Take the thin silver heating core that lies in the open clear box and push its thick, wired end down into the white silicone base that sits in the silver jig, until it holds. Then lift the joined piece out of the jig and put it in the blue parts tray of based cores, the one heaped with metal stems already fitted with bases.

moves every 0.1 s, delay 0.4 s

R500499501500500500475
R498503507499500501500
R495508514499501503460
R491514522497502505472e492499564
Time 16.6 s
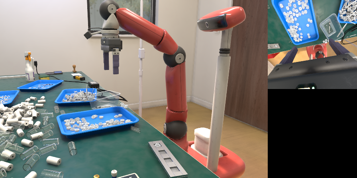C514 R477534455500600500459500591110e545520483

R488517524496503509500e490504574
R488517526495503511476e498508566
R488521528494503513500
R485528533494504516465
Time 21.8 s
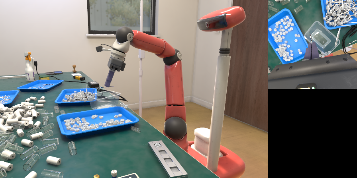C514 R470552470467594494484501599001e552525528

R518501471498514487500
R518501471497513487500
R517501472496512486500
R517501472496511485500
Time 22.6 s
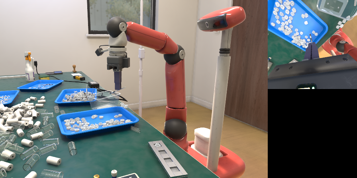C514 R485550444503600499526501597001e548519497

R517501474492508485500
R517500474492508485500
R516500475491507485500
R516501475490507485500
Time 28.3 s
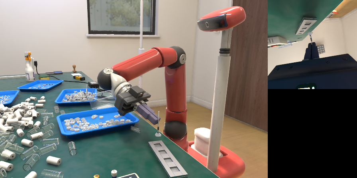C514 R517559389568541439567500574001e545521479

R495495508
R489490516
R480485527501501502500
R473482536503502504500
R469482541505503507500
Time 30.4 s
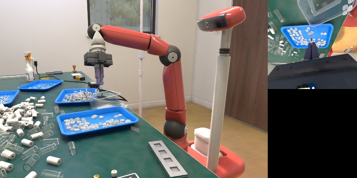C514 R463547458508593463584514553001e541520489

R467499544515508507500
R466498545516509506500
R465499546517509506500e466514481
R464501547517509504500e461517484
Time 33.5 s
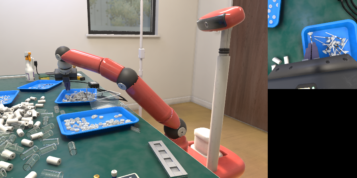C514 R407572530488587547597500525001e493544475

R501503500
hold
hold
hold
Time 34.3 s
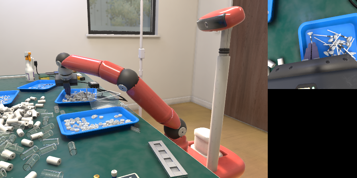C514 R407578530488587547597500525001e493545471

R501496501
R501491501
R502483499
R504474498
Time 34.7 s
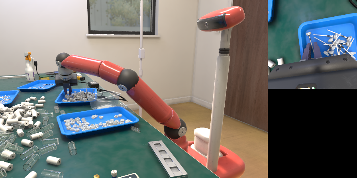C514 R407578530488587548597500525011e493545471

R508467496500500501540
R512465494500500500540
R513468492500500500540
R510476494
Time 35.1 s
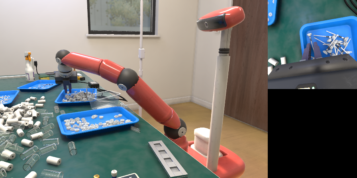C514 R407573530488587547597500525011e493545472

R506485497
hold
hold
hold
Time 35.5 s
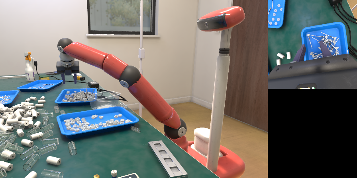C514 R412560527488587547597500525056e495542475

hold
R501499500
hold
hold
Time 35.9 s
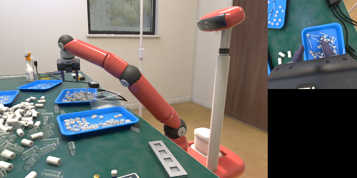C514 R412557527488587548597500525060e496541476

hold
hold
hold
hold
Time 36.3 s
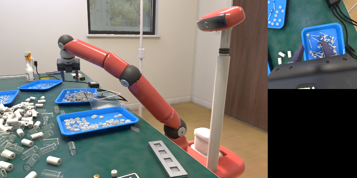C514 R412557527488587548597500525060e496541476

hold
hold
hold
hold
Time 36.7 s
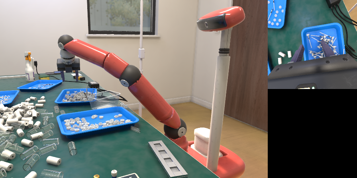C514 R412557527488587548597500525060e496541476

done
